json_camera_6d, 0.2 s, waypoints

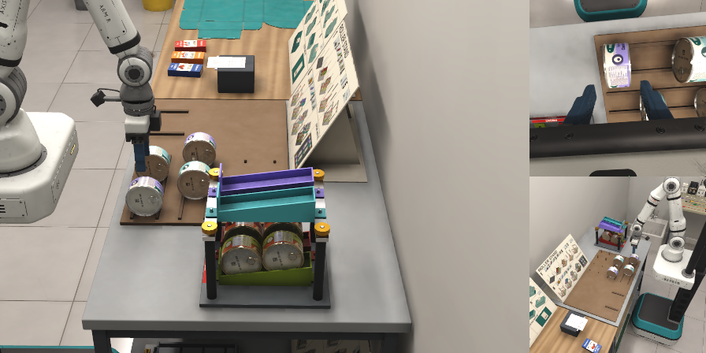R -272 -41 1714, -2 84 54, 0 -54 84, 57. Base. Camera 1044, 1 -84 -54
{"arm": {"position": [-0.272, -0.041, 1.714], "rotation": [-1.000, -0.013, -0.009, -0.001, -0.539, 0.843], "gripper": 0.057}, "base": [0.000, 0.000, 0.000]}

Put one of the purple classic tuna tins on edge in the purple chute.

{"arm": {"position": [-0.270, -0.031, 1.720], "rotation": [-1.000, -0.013, -0.009, 0.000, -0.539, 0.843], "gripper": 0.057}, "base": [0.000, 0.000, 0.000]}
